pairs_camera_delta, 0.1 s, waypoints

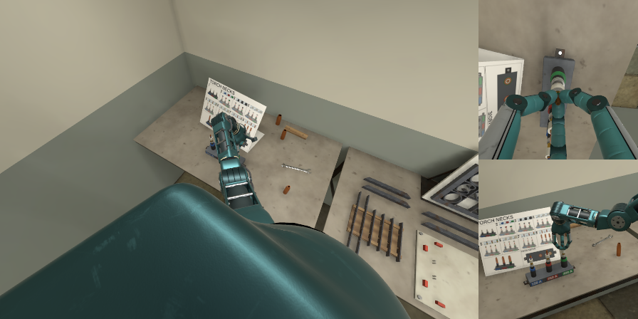R -14 -59 876, 0 53 85, -81 50 -31, 3, tips 0 -10 152, 9 5 152, -7 4 151. Base. Camera 867, 0 -53 -85

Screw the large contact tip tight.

position x=+1 y=+0 z=-2 rotation rx=+0.0 ry=+0.0 rz=+0.1 grip=-1 thumb thumb_x=+0 thumb_y=-1 thumb_z=+0 index index_x=+1 index_y=+0 index_z=+0 middle middle_x=-1 middle_y=+0 middle_z=+0 | base forward=+0 left=+0 turn_left=+0.0
